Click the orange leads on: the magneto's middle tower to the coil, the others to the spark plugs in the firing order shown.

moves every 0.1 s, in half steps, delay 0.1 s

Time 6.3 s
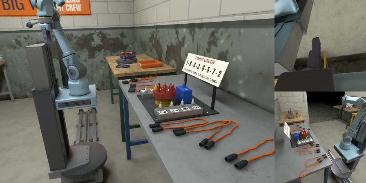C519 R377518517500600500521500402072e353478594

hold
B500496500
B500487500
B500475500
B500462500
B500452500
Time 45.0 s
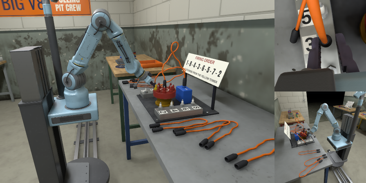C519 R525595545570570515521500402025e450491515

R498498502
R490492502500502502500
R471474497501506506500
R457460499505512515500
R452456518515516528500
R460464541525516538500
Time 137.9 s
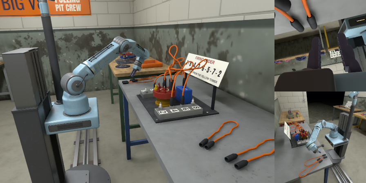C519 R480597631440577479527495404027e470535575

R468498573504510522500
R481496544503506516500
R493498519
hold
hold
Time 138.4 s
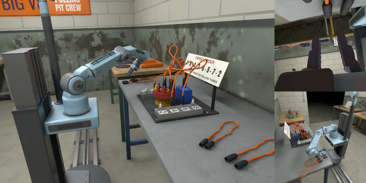C519 R475597642430570483524500403027e469546582

R500504498
R491518493500502498500
R480534487
R473542484502502498500
R475544486502502498500
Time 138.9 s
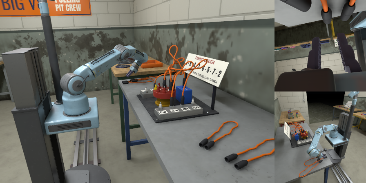C519 R472603640431571484522500403027e469542579

R482538491
R491532495500500498500
R495528497
R496526499
R499516496
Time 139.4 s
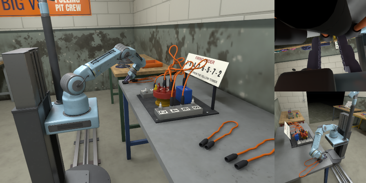C519 R468613638432572484522500402027e470542579

R501506494
hold
hold
R500500500500500500473
hold
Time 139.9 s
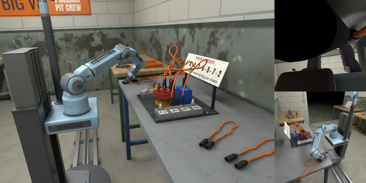C519 R469613637432572484522500402026e470542579

hold
hold
hold
hold
hold
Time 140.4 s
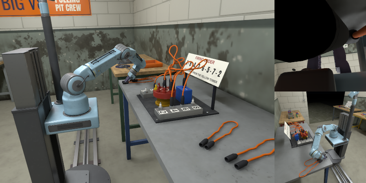C519 R469613637432572484522500402018e470542579

hold
R502472500496508490500
R508444497491516481500e483444485
R528434477483522472500e479430475
R555446456480526465500e480428469
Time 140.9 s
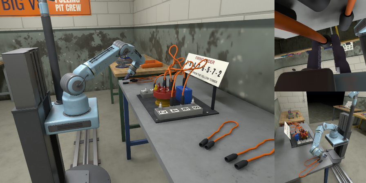C519 R472604635440579486511490401018e467532575

R575458438479530463500
R587470428477530461500
R593478425477528461500
R592478423477530461500
R592478423477530461500
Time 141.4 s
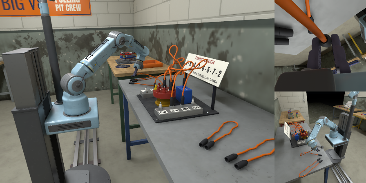C519 R498594614470593480472471408018e464517567

R592478423477530461500
R584482425477530461500
R580486425477530459500
R584488421477530459500
R587486418479530461500
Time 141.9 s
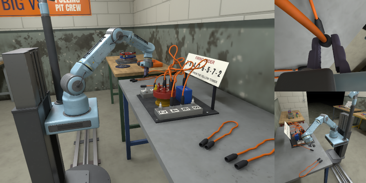C519 R519590595494594466440470426018e462513564

R589486416479528463500
R589486416477528463500
R587488416477528463500
R587486418479528463500
R583486417479528463500e532530497
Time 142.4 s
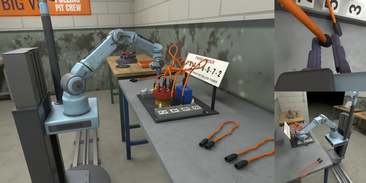C519 R546586569515582445412486454018e467518563

R577490418478528465500
R555496430481522471500
R532502448486516478500
R511502472494508487500
R502504489
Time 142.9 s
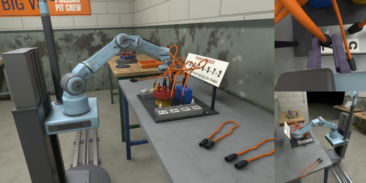C519 R556586555521571433405500470018e472524563

hold
hold
R501500494498502498500
R504500485494502499500
R505502481494500499500
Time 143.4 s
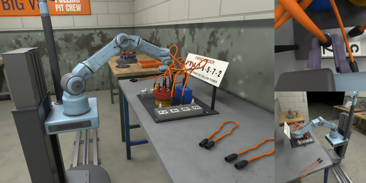C519 R557586553521569431404500470018e472524563

R505504481494500499500
R502508486496500499500
R503516491498500498500
R501516496
R500516500
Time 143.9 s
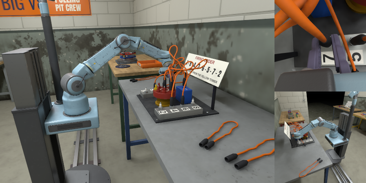C519 R557588549522567429404500471018e473525563

R500516500
R500518500
R500518500
R500518500
R500522500
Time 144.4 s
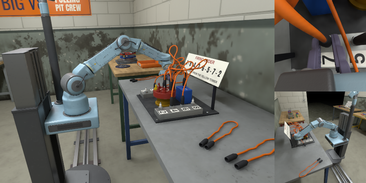C519 R557593549522567429404500470018e474527564

R500526500
R500536500
R500546502
R500550502
R502546502
